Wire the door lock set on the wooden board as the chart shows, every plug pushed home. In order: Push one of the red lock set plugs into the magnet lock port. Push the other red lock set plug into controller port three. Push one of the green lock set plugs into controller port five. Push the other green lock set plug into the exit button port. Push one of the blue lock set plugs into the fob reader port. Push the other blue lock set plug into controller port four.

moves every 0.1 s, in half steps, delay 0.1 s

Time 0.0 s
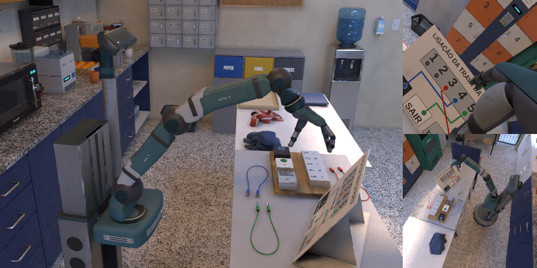C522 R585627543500600499598500480096t515488623i521606624m504606625e478615562

hold
R500496500
R500488500e500488500
R500476500e499472502
R500462500e500460500
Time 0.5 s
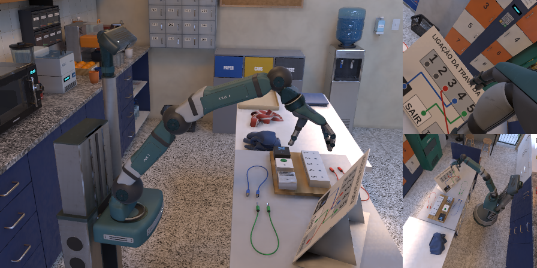C522 R585626543500600499598500480096t515488623i521606624m504606625e478614562

R500452500e504460498
R500446500e507462498
R500452500e504460498
R500452500e503460500
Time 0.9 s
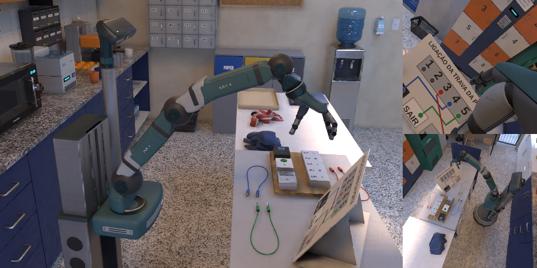C522 R585615543500600499598500480096t515488623i521606624m504606625e479606562

R500458500e500456500
R500460500e497456500
R498458499e500456500
R498456499e501460498
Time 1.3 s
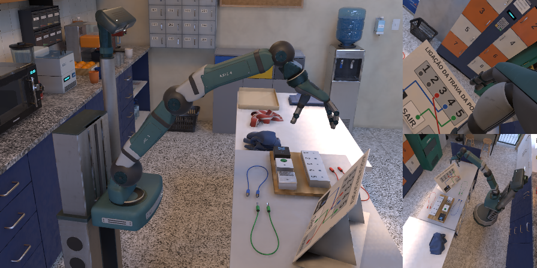C522 R585606543500600499598500480096t515488623i521606624m504606625e479597562

R501460498e500458500
R500458500e500456500
R500456500e500456500
R500456500e500458500
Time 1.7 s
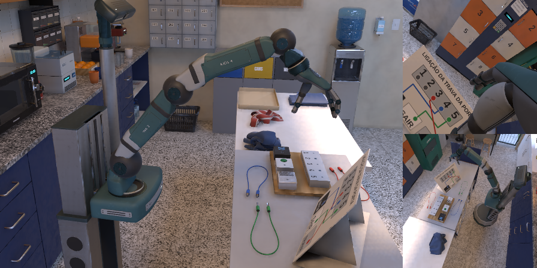C522 R585597543500600499598500480096t515488623i521606624m504606625e479588562

R500458500e500456500
R500458500e499456502
R500462500e494454500
R500474500e490454502
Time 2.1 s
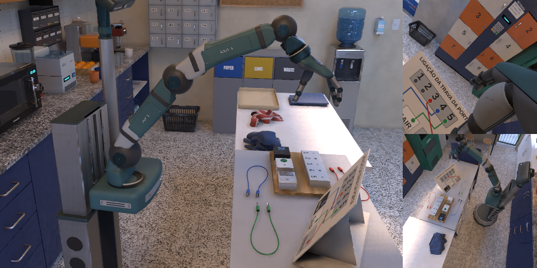C522 R585588543500600499598500480096t515488623i521606624m504606625e479579562

R500486500e492470501
hold
hold
hold
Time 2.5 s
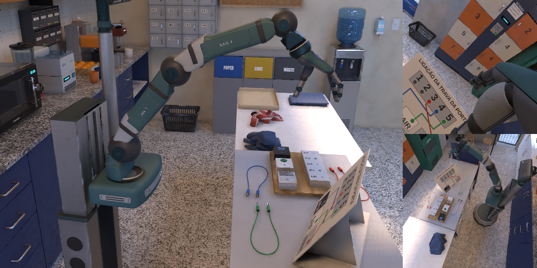C522 R585586543500600499598500480096t515488623i521606624m504606625e478573562

hold
B500500502
B497500509
B494500521
R497498503 B490500536
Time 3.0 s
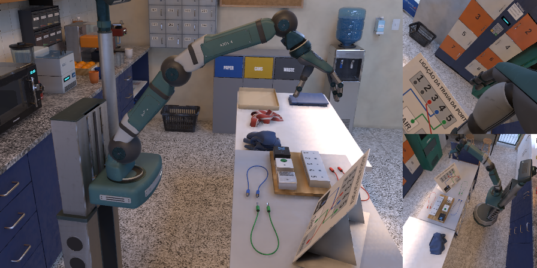C522 R585586544500600499598500481096t515488623i521606624m504606625e478573563

B486499549
B483499559
R499498502 B481499567
R499498502 B479499573
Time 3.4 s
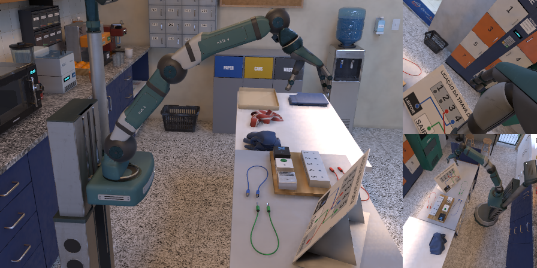C522 R583586564500600499600500492096t515488623i521606624m504606625e474573572

B478498578
B478498578
B478498576
B479499570
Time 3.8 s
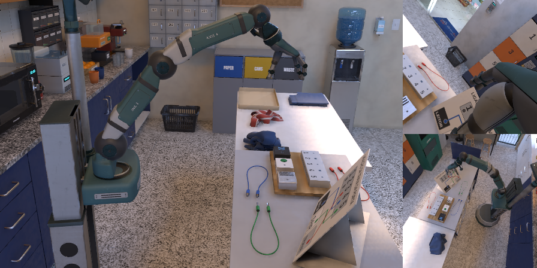C522 R570586606500600499599500516096t515488623i521606624m504606625e464573585

B481499564
B484499555
B487499545
R501500498 B491500532
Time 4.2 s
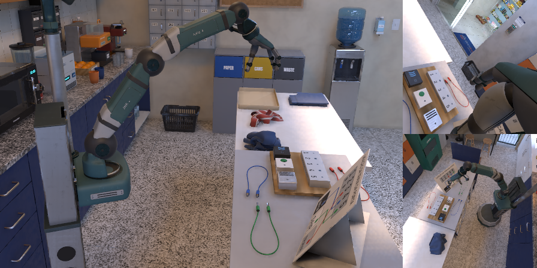C522 R554586634500600499594500534096t515488623i521606624m504606625e453573595

B495500518
R504500498 B501500509
R504502498 B511500514
R502502501 B524500530
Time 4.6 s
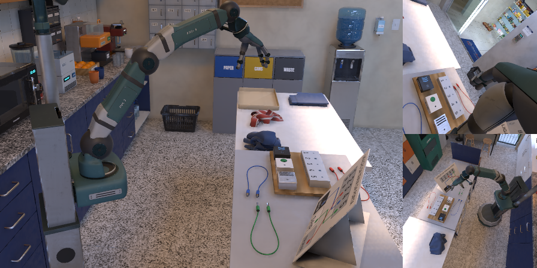C522 R548585643501600499591500540096t515488623i521606624m504606625e450573597

B537501547
R503502505 B548502561
R503502505 B554503569
B557504572
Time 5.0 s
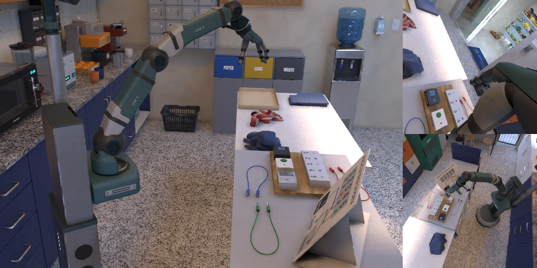C522 R550586668500600499586500551096t515488623i521606624m504606625e459573610

B556504571
B552503564
B544502553
R498498496 B533501541
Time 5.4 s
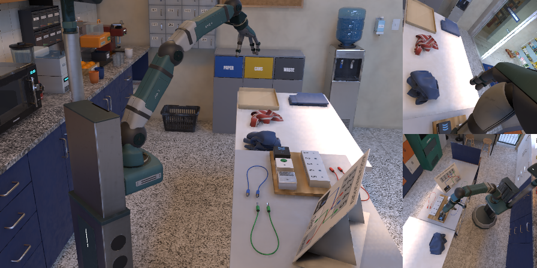C522 R548586710500600499574500567096t515488623i521606624m504606625e470573635

B520501526
R497496495 B508500509
R500496494 B502500493
B502500481
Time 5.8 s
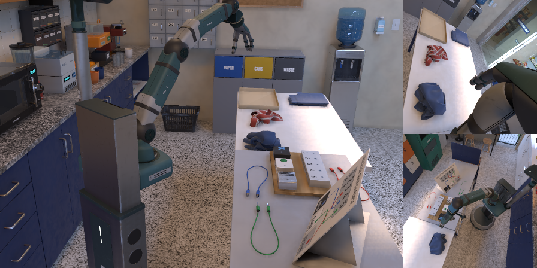C522 R545586727501600499568500573096t515488623i521606624m504606625e473573645

B504500471
R503504503 B506500461
R501500498 B508500452
R501498496 B510500444
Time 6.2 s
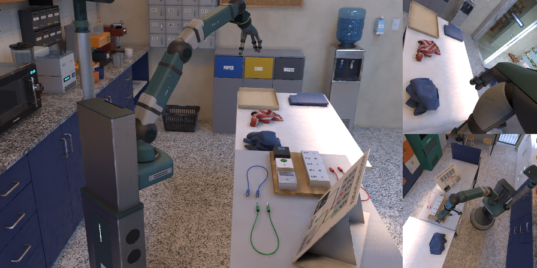C522 R555586719501600499573500568096t515488623i521606624m504606625e477573643

B512500437
B513500430
R501500498 B513499425
B514499421
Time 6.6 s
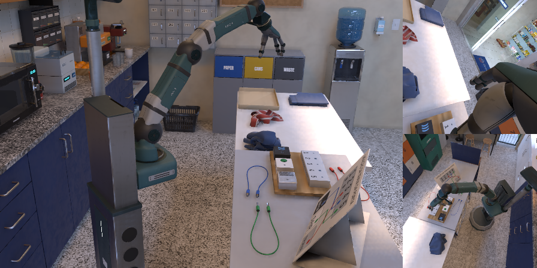C522 R578586697501600499584500554096t515488623i521606624m504606625e488573637

B515499418
B515499417
R501500498 B515499416
B515499417
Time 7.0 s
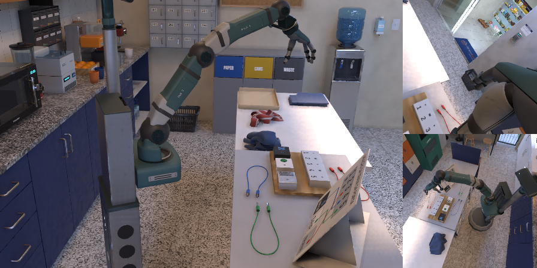C522 R601586664500600499595500533096t515488623i521606624m504606625e500573626

B514499419
B514499423
B513499429
B512499434
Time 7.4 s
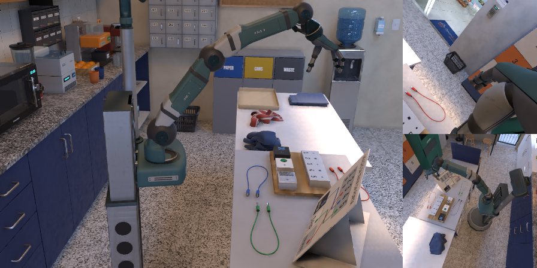C522 R616586626500600499600500510096t515488623i521606624m504606625e508573613

R500500500 B510499442
B509500450
R499500502 B508500459
B506500468
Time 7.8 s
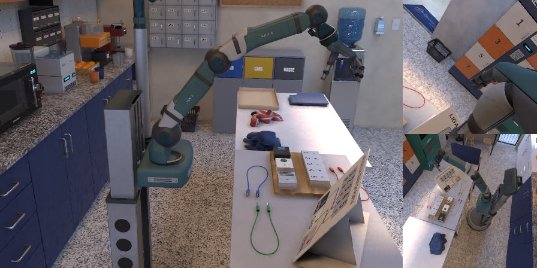C522 R621586596500600499600500492096t515488623i521606624m504606625e513573602

B504500478
R499498502 B502500489
hold
R500500503
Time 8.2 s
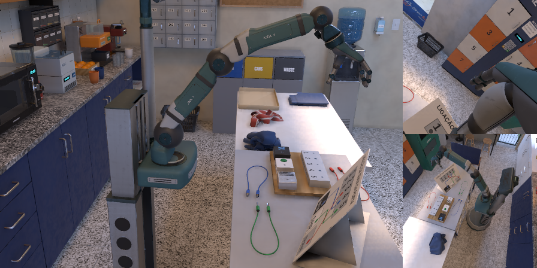C522 R622586584500600499599500485096t515488623i521606624m504606625e514573598

hold
hold
hold
Rm500498500
Ri498500500m500481499
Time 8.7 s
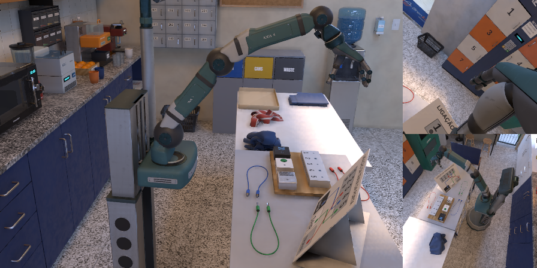C522 R622586584500600499599500485096t515488623i521606624m504606625e514573598

Ri496500500m500456485
Ri495500500m501445462
Rm502459456
Ri498500500m502482469
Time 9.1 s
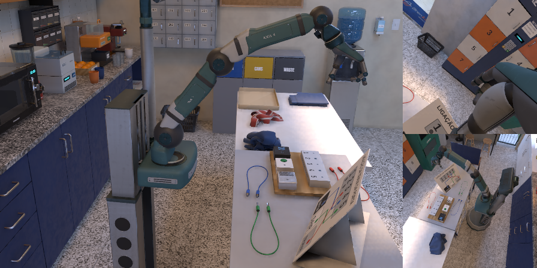C522 R622586585500600499599500485076t515488623i517605624m505553600e514573598

Rm501496487
Rm500499494
Rt500501500i499499500m500500495
R504518511498496499500t500511501i500489501
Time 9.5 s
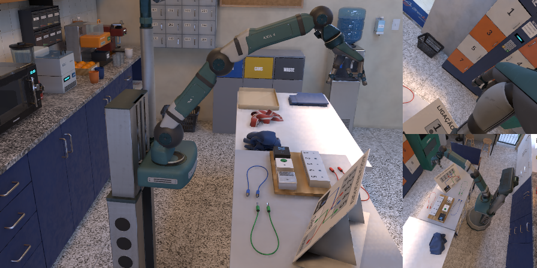C522 R622586585500600499599500485072t515488623i516605624m506544577e514573598

R512544532497490500500t500514501i500489501
R517566550494482500500t500514499i500486496
R522580559493480499500t500511493i500487488
R524586561493478499500t500513485i500486483
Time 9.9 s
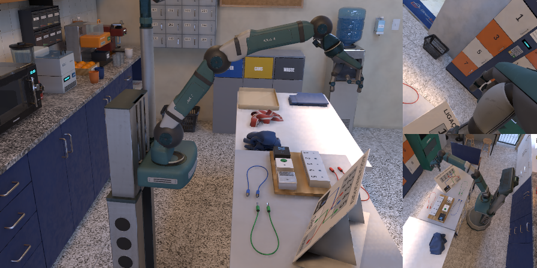C522 R625596591500600496600500494048t515503623i515589623m506544574e512572600

R524586564493478499500t501510484i501489487
R524588566493478499500t501511489i501490494
R524586566494480498500t501509496i501497500
R523586565493480496500t500506498i501496498m500500499
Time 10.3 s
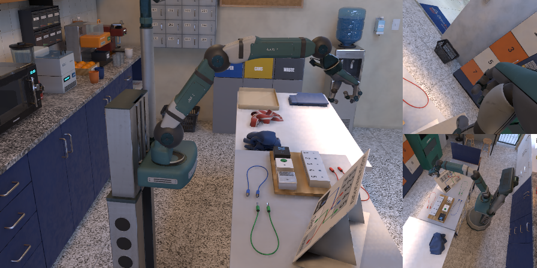C522 R630614604501600491600499510026t516518607i516574608m506544574e512572604

R523586565493478496500t500503499i500495499m500499500
R524588566494480498500
R524586566494480498500t500501500i500497501m500500501
R523586565493480496500t500501500
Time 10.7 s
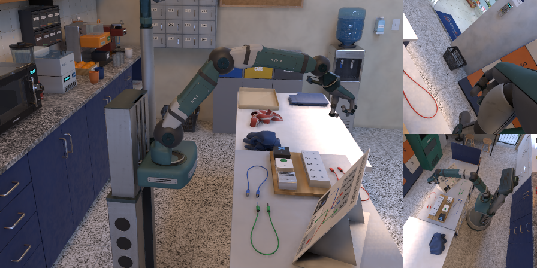C522 R635632617505599486597498524019t517522606i517569607m506543574e516574608

R523586565493480496500t500502499i500497499m500501500
R523586565494480498500t501509497i502490496m500500497
R523586565494480498500t500503499i500497499m500500499
R523586565493480496500t500500501i499504501m500500501
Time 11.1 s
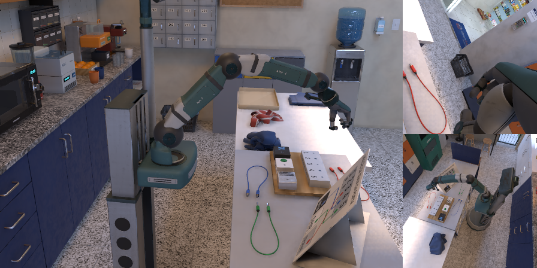C522 R640651630509598482592499538011t517528605i518563605m506544573e523580613

R523586565493480496500t500497502
R523586565493482496500
R521586564494482495500
R521584561494484495500
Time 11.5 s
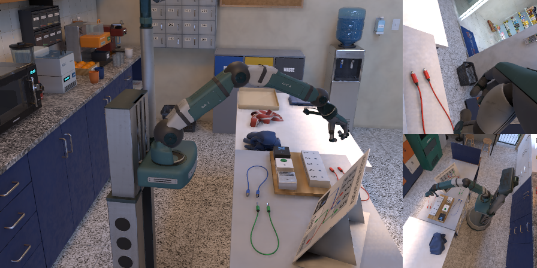C522 R645669643514597478586499551016t517526606i517569607m506544574e532589618

R519578554495486496500
R516570546495488496500
R512560537497490497500
R511556533497490497500
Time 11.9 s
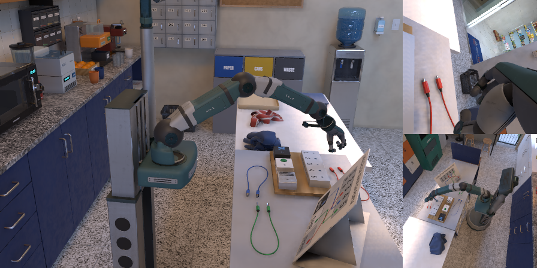C522 R649685653518595476580499560016t517526606i517569607m506544574e538600624

R511556530497492497500
R510556528497492497500
R509556526497492497500
R507554525497494497500
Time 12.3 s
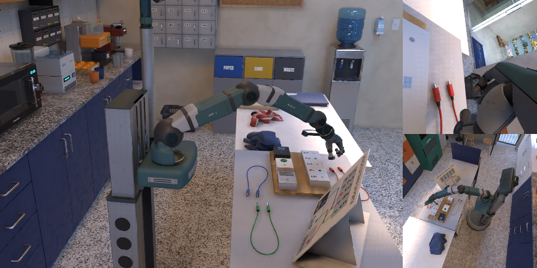C522 R652696659521595475577500564016t517526606i517569607m506544574e542610628

R507550522498494499500
R505536515498496499500
R502516507
hold
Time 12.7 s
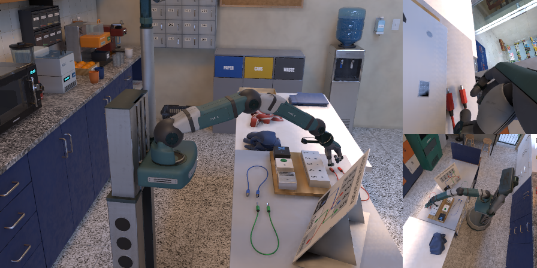C522 R653706663522594474574501567016t517526606i517569607m506544574e545619630

hold
R500502500
R500520500
R501536498
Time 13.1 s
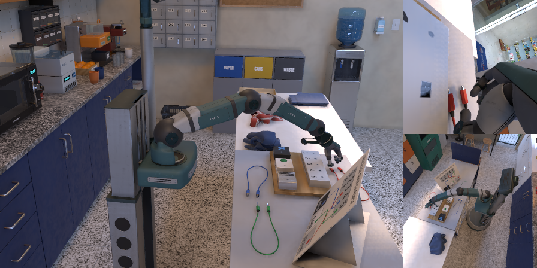C522 R653706663523594475574500567016t517526606i517569607m506544574e545619630

R503542500
R500534500
R498520499
R498512499500500500500i500500501
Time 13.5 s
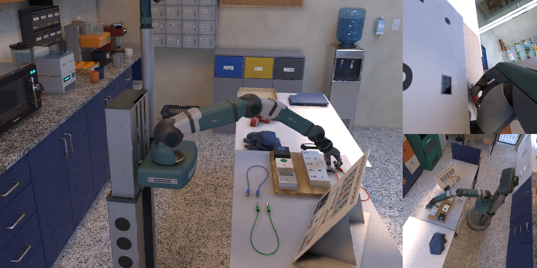C522 R653712664523594475574500567016t517526606i517569607m506544574e546624631

hold
Ri500496501
R498510496
Ri500496501
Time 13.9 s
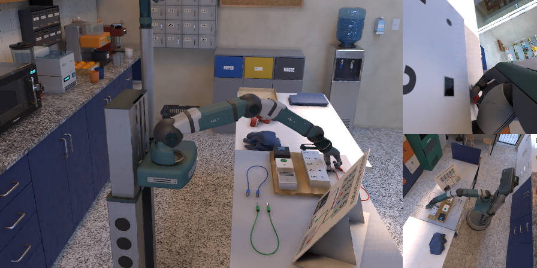C522 R653712664524594475574498567015t517525606i517567607m506544574e546624631

Ri500495500
hold
Ri500495500
hold
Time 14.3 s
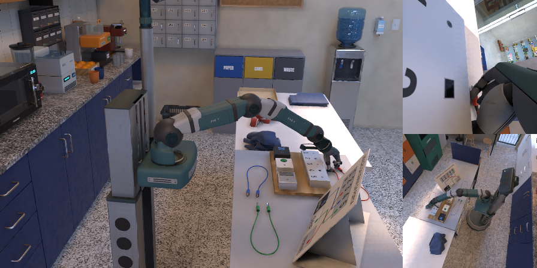C522 R653712664524594475574498567013t517525606i518564608m506544574e546624631

Ri500495500
Ri500495500
Ri501495500
Ri500495500
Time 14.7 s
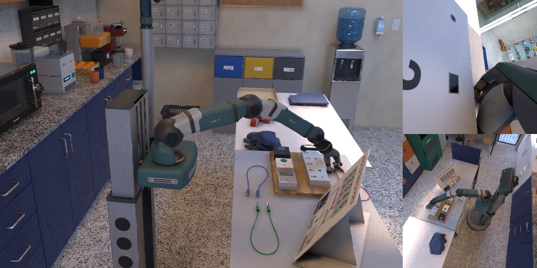C522 R653714663523594475574500567011t517525606i518558608m506544574e547624631

R500500500i500495500
Ri500495500
Rt500502499i500499499m500500499
Rm500500498
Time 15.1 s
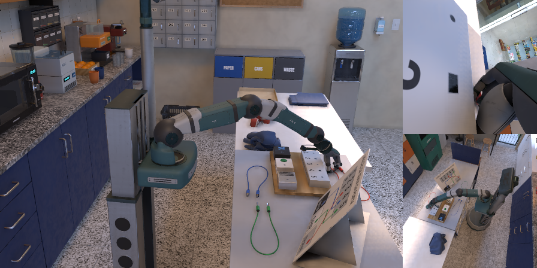C522 R653714663523594475574500567008t517525607i519553608m506544574e547624631

R501500498505508504500t500503499i500500499m500500497
R503500497510516506500
R502502494515522510500m500500498
R501504493518528513500i500499500
